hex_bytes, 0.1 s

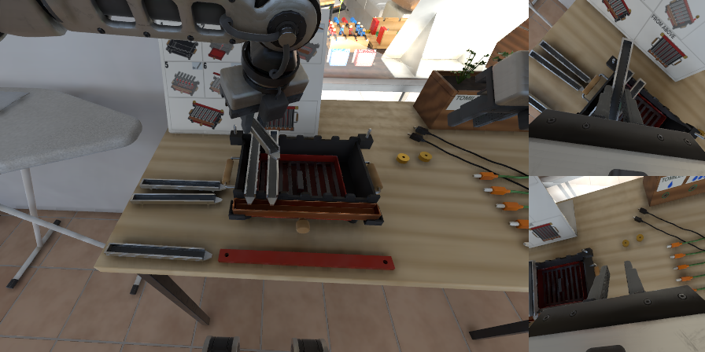R 308 198 289, 3 82 57, 100 0 -4, 28. L -18 242 337, -18 91 38, 90 0 43, 20. Base. Head 1 49. Camera 407, 0 75 66, 100 0 0

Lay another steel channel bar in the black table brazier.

800800800800800800BFC7868697F47A07F08CAFFF800800800800800
